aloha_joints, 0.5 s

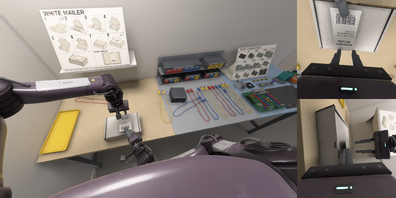R joints 20 24 -102 102 69 -23 -65, 381 65 89, 89 40 -23, 26 -1 97, 0. L joints 96 23 -114 95 -66 -2 -19, 490 79 117, 10 0 -99, 2 100 0, 34. Torso joints 832. Base. Camera 129 -17 687, 60 -14 -78, -22 -98 0
[1.674, 0.398, -1.981, 1.666, -1.160, -0.040, -0.334, 0.31, 0.346, 0.411, -1.784, 1.788, 1.211, -0.401, -1.127, 0.00, 0.832, 0.000, 0.000, 0.000]

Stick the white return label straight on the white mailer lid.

[1.603, 0.354, -2.008, 1.607, -1.109, -0.084, -0.347, 0.31, 0.346, 0.413, -1.784, 1.789, 1.209, -0.401, -1.126, 0.00, 0.832, 0.000, 0.000, 0.000]
